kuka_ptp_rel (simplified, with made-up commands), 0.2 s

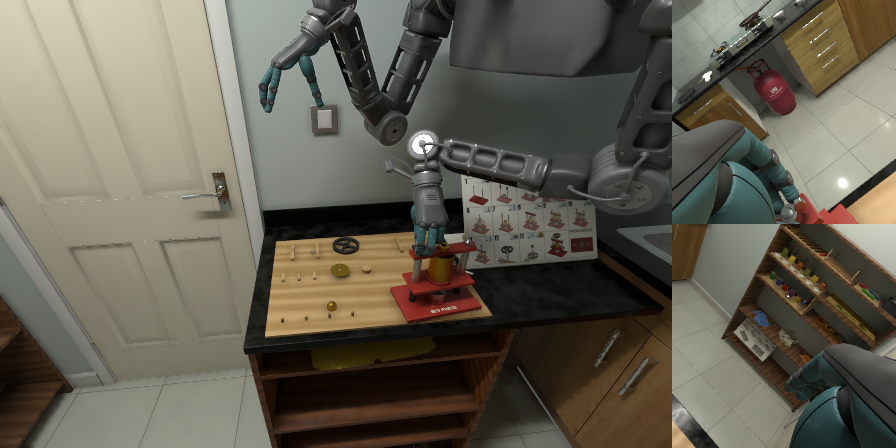R joints 10 11 -9 144 7 -115 16, 412 -206 1342, 0 0 -100, 100 0 0, 96, tips 15 -12 123, 21 106 124, 4 106 125, -13 107 122. L joints -21 -2 -55 105 -52 -112 115, 199 26 1051, 0 1 -100, -33 -95 -1, 15, tips 15 -31 124, 23 -61 125, 6 -61 125, -10 -40 66. Torso joints 685. Base. Camera 576 505 1465, -29 -81 -51, -94 35 -2

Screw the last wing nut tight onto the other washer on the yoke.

L: PTP_REL {A1 1.54, A2 7.62, A3 -5.08, A4 4.49, A5 1.65, A6 6.13, A7 -11.09}
L: GRIP(7.6)
L: SET_thumb({thumb_x 0.0, thumb_y -1.3, thumb_z 0.0})
L: SET_index({index_x 0.0, index_y 2.8, index_z 0.1})
L: SET_middle({middle_x 0.0, middle_y 2.9, middle_z 0.1})
